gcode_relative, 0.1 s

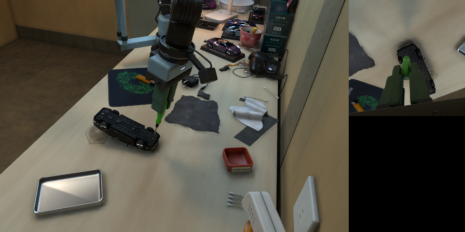R 442 -258 134, -15 -14 -98, 46 -89 5, 14. Camera 901 -485 484, -70 40 -60, 47 88 4

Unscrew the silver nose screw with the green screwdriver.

G91 G1 X1.5 Y0.4 Z0.0 A2.1 B1.9 C12.2 S7.2
